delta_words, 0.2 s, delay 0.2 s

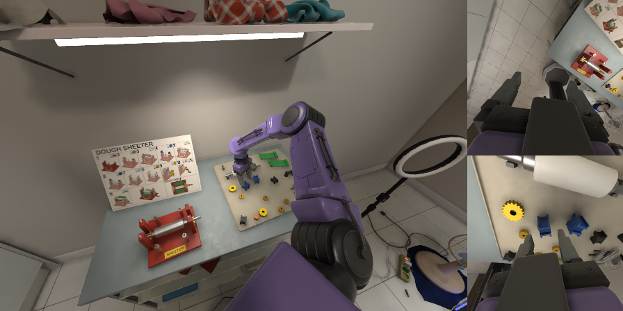R 64 646 524, 19 97 -18, 70 0 71, 50. L -559 243 83, 0 100 0, 74 0 67, 94. Base. Head -42 42. Camera 718, 0 67 74, 100 0 0

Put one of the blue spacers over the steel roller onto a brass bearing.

R down 30 cw 1 L right 0 B500500500 E500500
